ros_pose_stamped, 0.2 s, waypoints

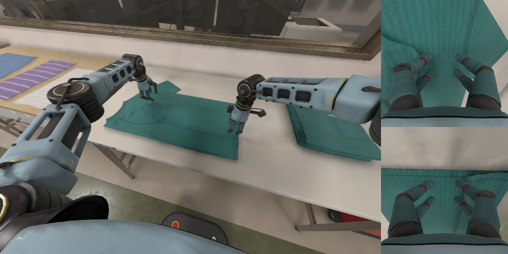R 552 -77 48, 5 0 -100, -100 0 -5, 39, tips 19 -28 131, 19 28 131, -19 28 131, -19 -28 131. L 676 409 51, 29 0 -96, 96 0 29, 39, tips 19 28 131, 19 -28 131, -19 -28 131, -19 28 131. Base. Head 15 50. Camera 129 21 508, 62 17 -77, 26 -97 0
right_pose: {position: {x: 0.5520, y: -0.0768, z: 0.0485}, orientation: {x: -0.707, y: 0.707, z: -0.017, w: 0.019}}
right_gripper: {position: 0.0393}
right_thumb: {thumb_x: 0.0187, thumb_y: -0.0278, thumb_z: 0.1313}
right_index: {index_x: 0.0186, index_y: 0.0277, index_z: 0.1312}
right_middle: {middle_x: -0.0186, middle_y: 0.0279, middle_z: 0.1311}
right_ring: {ring_x: -0.0186, ring_y: -0.0281, ring_z: 0.1312}
left_pose: {position: {x: 0.6756, y: 0.4091, z: 0.0507}, orientation: {x: 0.701, y: 0.698, z: 0.104, w: 0.104}}
left_gripper: {position: 0.0394}
left_thumb: {thumb_x: 0.0187, thumb_y: 0.0278, thumb_z: 0.1313}
left_index: {index_x: 0.0186, index_y: -0.0278, index_z: 0.1309}
left_middle: {middle_x: -0.0186, middle_y: -0.0280, middle_z: 0.1312}
left_ring: {ring_x: -0.0186, ring_y: 0.0280, ring_z: 0.1309}
base: {forward: 0.0000, left: 0.0000, turn_left: 0.000}
head: {pan: 0.262, tilt: 0.873}

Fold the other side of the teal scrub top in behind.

right_pose: {position: {x: 0.5622, y: -0.0768, z: 0.0760}, orientation: {x: -0.707, y: 0.707, z: -0.018, w: 0.019}}
right_gripper: {position: 0.0391}
right_thumb: {thumb_x: 0.0187, thumb_y: -0.0276, thumb_z: 0.1313}
right_index: {index_x: 0.0186, index_y: 0.0278, index_z: 0.1311}
right_middle: {middle_x: -0.0186, middle_y: 0.0280, middle_z: 0.1311}
right_ring: {ring_x: -0.0186, ring_y: -0.0284, ring_z: 0.1311}
left_pose: {position: {x: 0.6831, y: 0.4090, z: 0.0759}, orientation: {x: 0.700, y: 0.699, z: 0.105, w: 0.103}}
left_gripper: {position: 0.0396}
left_thumb: {thumb_x: 0.0187, thumb_y: 0.0280, thumb_z: 0.1314}
left_index: {index_x: 0.0186, index_y: -0.0280, index_z: 0.1309}
left_middle: {middle_x: -0.0186, middle_y: -0.0281, middle_z: 0.1312}
left_ring: {ring_x: -0.0186, ring_y: 0.0281, ring_z: 0.1309}
head: {pan: 0.260, tilt: 0.872}
